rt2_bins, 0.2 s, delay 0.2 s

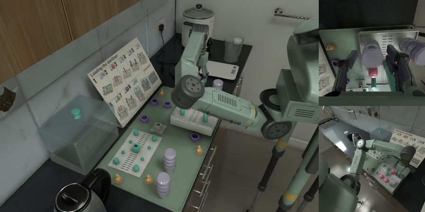R 549 -272 1006, 0 0 -100, -97 26 0, 70. Base. Camera 461 786 1701, 20 -75 -64, -97 -24 -2

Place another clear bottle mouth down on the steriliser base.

0 129 131 155 128 128 128 106 128 128 128
